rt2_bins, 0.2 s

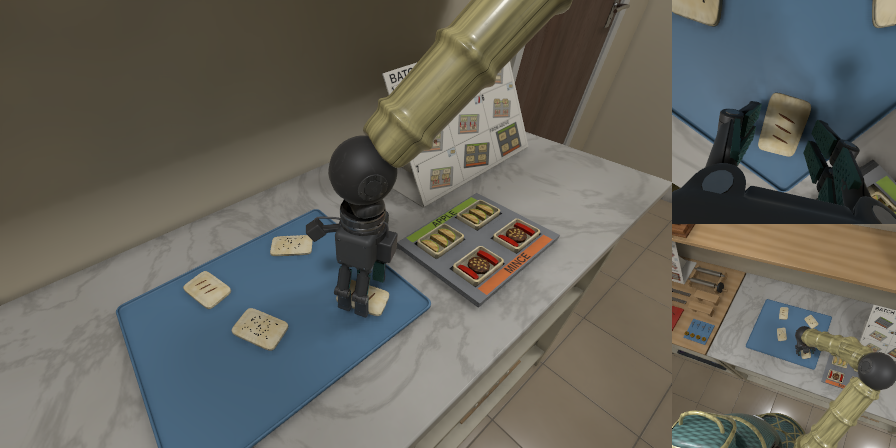R 632 -59 32, 0 1 -100, 49 -87 -1, 68. Base. Camera 333 173 499, 64 -41 -65, -57 -82 -6

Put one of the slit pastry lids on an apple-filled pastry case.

0 128 128 122 128 128 128 101 128 128 128
